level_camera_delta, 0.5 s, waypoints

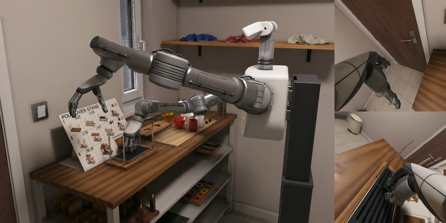R -190 653 1572, -9 100 4, -49 -1 -87, 16, tips 16 34 134, 25 66 135, 6 65 135, -11 46 63. L -303 335 1192, 0 100 0, 90 -1 43, 104, tips 9 10 133, 25 -112 135, 7 -113 135, -11 -113 131. Base. Camera 1564, 0 27 96, 100 1 0

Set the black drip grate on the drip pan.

R500460503500500500515t499493500i500510501m501509500r500498508 L500500500499502500500 B500500500
